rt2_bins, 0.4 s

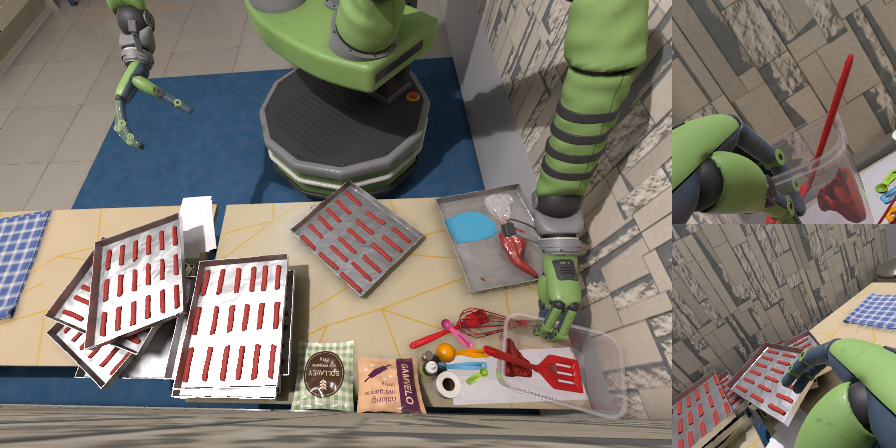R 570 14 588, 0 81 -59, 100 -4 -6, 118, tips 15 -28 141, 23 110 144, 6 110 144. L 307 883 420, 38 35 -86, -63 -59 -51, 0, tips 14 -32 146, 24 -44 143, 9 -48 145. Camera 647 750 1117, -28 -41 -87, -72 69 -9

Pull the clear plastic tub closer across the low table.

0 128 128 128 128 128 128 0 128 128 128 128 128 128 128 128 128 129 109 160 122 121 139 255 129 127 128 128 128 128 128 128 127
